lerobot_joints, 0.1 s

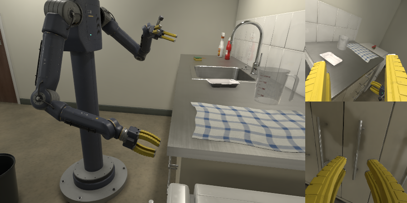R joints -6 26 -4 83 -141 7 -107, 581 -435 60, 94 3 -34, 34 1 94, 43. L joints 35 38 -34 137 50 -54 -116, 553 70 554, 68 -73 -7, -65 -65 40, 110. Camera 699 -1206 586, -17 92 -35, 98 19 2
{"right_j1.pos": -6.0, "right_j2.pos": 26.1, "right_j3.pos": -4.0, "right_j4.pos": 83.0, "right_j5.pos": -140.8, "right_j6.pos": 6.9, "right_j7.pos": -106.8, "right_grip.pos": 39, "left_j1.pos": 35.0, "left_j2.pos": 38.1, "left_j3.pos": -33.7, "left_j4.pos": 137.1, "left_j5.pos": 49.8, "left_j6.pos": -54.5, "left_j7.pos": -116.4, "left_grip.pos": 100}

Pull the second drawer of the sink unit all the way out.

{"right_j1.pos": -5.3, "right_j2.pos": 26.2, "right_j3.pos": -4.4, "right_j4.pos": 82.3, "right_j5.pos": -140.6, "right_j6.pos": 6.7, "right_j7.pos": -106.7, "right_grip.pos": 35, "left_j1.pos": 35.0, "left_j2.pos": 38.1, "left_j3.pos": -33.7, "left_j4.pos": 137.1, "left_j5.pos": 49.8, "left_j6.pos": -54.4, "left_j7.pos": -116.4, "left_grip.pos": 100}
